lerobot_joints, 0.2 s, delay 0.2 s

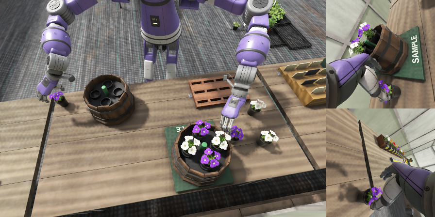R joints 83 54 -83 78 37 -75 57, 552 -438 141, -19 -32 -93, 87 -49 0, 78, tips 15 0 124, 21 93 126, 4 94 125, -12 94 122. L joints 99 70 -108 80 84 -26 -18, 544 457 146, 16 30 -94, -88 47 0, 78, tips 15 -1 125, 21 -93 126, 4 -93 125, -12 -94 121. Torso joints 511. Base. Camera 934 246 838, -50 -13 -86, -20 98 -3
{"right_j1.pos": 83.4, "right_j2.pos": 53.8, "right_j3.pos": -83.3, "right_j4.pos": 78.1, "right_j5.pos": 37.0, "right_j6.pos": -74.6, "right_j7.pos": 57.5, "right_grip.pos": 81, "right_thumb_x.pos": 15.3, "right_thumb_y.pos": 0.5, "right_thumb_z.pos": 124.2, "right_index_x.pos": 20.6, "right_index_y.pos": 93.5, "right_index_z.pos": 125.8, "right_middle_x.pos": 4.0, "right_middle_y.pos": 93.6, "right_middle_z.pos": 125.4, "right_ring_x.pos": -12.5, "right_ring_y.pos": 94.2, "right_ring_z.pos": 121.6, "left_j1.pos": 99.0, "left_j2.pos": 70.2, "left_j3.pos": -107.9, "left_j4.pos": 80.0, "left_j5.pos": 83.6, "left_j6.pos": -26.4, "left_j7.pos": -18.5, "left_grip.pos": 81, "left_thumb_x.pos": 15.0, "left_thumb_y.pos": -0.6, "left_thumb_z.pos": 124.5, "left_index_x.pos": 21.3, "left_index_y.pos": -93.1, "left_index_z.pos": 125.6, "left_middle_x.pos": 4.2, "left_middle_y.pos": -93.5, "left_middle_z.pos": 125.2, "left_ring_x.pos": -12.3, "left_ring_y.pos": -94.0, "left_ring_z.pos": 121.5, "t1.pos": 511.0, "forward.pos": 0.0, "left.pos": 0.0, "turn_left.pos": 0.0}

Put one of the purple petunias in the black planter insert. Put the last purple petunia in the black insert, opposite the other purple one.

{"right_j1.pos": 83.3, "right_j2.pos": 53.8, "right_j3.pos": -83.4, "right_j4.pos": 78.2, "right_j5.pos": 36.8, "right_j6.pos": -74.5, "right_j7.pos": 57.5, "right_grip.pos": 81, "right_thumb_x.pos": 15.2, "right_thumb_y.pos": 0.5, "right_thumb_z.pos": 124.8, "right_index_x.pos": 20.6, "right_index_y.pos": 93.8, "right_index_z.pos": 125.0, "right_middle_x.pos": 4.0, "right_middle_y.pos": 94.0, "right_middle_z.pos": 125.7, "right_ring_x.pos": -12.5, "right_ring_y.pos": 94.0, "right_ring_z.pos": 121.6, "left_j1.pos": 97.5, "left_j2.pos": 68.7, "left_j3.pos": -107.2, "left_j4.pos": 75.9, "left_j5.pos": 87.5, "left_j6.pos": -24.8, "left_j7.pos": -25.7, "left_grip.pos": 81, "left_thumb_x.pos": 15.0, "left_thumb_y.pos": -1.2, "left_thumb_z.pos": 124.7, "left_index_x.pos": 21.3, "left_index_y.pos": -93.3, "left_index_z.pos": 125.6, "left_middle_x.pos": 4.2, "left_middle_y.pos": -93.7, "left_middle_z.pos": 125.2, "left_ring_x.pos": -12.3, "left_ring_y.pos": -93.8, "left_ring_z.pos": 121.5, "t1.pos": 511.1, "forward.pos": -0.1, "left.pos": -0.2, "turn_left.pos": 0.0}
